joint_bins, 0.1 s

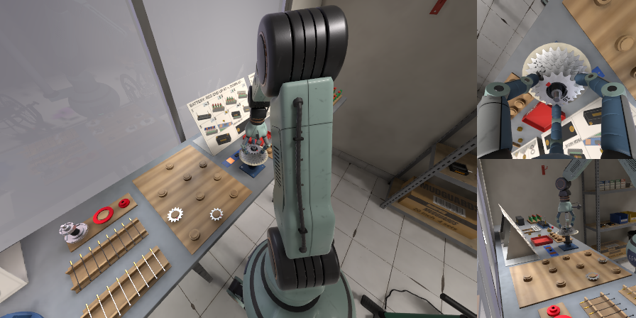R joints 45 19 109 7 48 -61, 312 -321 137, -1 0 -100, 98 20 0, 66, tips 0 -40 147, 36 21 147, -36 21 147. Torso joints 280. Base. Camera 22 149 673, 42 -52 -74, -77 -63 0

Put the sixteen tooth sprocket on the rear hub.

128 128 128 128 127 128 91 128 128 128 128 128 128 128 128 128 128 128 128 128
